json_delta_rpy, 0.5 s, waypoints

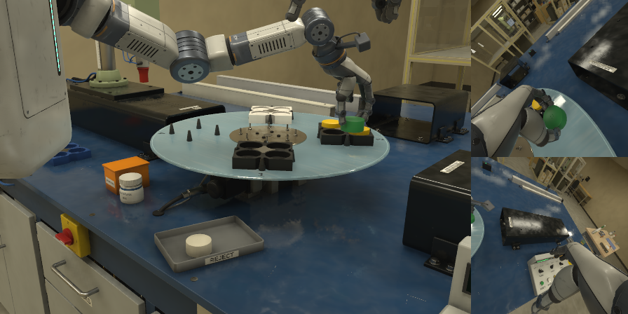R 474 41 455, 0 0 -100, 100 0 0, 96, tips 15 -12 123, 21 106 124, 4 106 125, -13 107 122, -28 104 102. L 597 396 232, 1 0 -100, -82 -57 -1, 44, tips 15 -17 124, 24 -77 125, 6 -76 125, -10 -42 56, -22 -41 51. Camera 342 -561 460, 0 95 -32, 100 0 0

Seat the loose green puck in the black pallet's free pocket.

{"right": {"position": {"x": 0.1, "y": -0.2, "z": 0.0}}, "left": {"position": {"x": -11.0, "y": 106.5, "z": -10.8}, "rotation": {"roll": 0.3, "pitch": -0.2, "yaw": 3.7}, "grip": 0.31, "thumb": {"thumb_x": 1.6, "thumb_y": -14.2, "thumb_z": -2.0}, "index": {"index_x": -1.6, "index_y": 7.5, "index_z": -0.9}, "middle": {"middle_x": -0.1, "middle_y": 7.8, "middle_z": -1.8}, "ring": {"ring_x": -0.2, "ring_y": -0.2, "ring_z": -0.3}, "little": {"little_x": 0.7, "little_y": 0.8, "little_z": 0.6}}}
